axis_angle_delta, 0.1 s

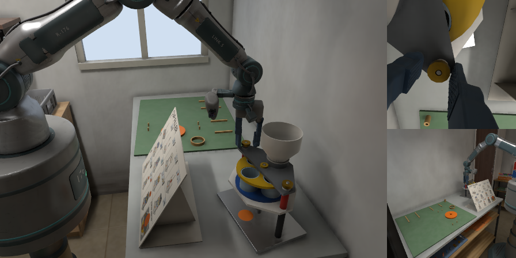R 680 48 222, 0 0 -100, -97 26 0, 39. Base. Camera 416 -740 733, 12 87 -49, 99 -14 -1

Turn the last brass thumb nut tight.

position: 0.1 -0.9 0.1; rotation: 0.00 0.00 1.00 30.0
base: 0.0 0.0 0.0
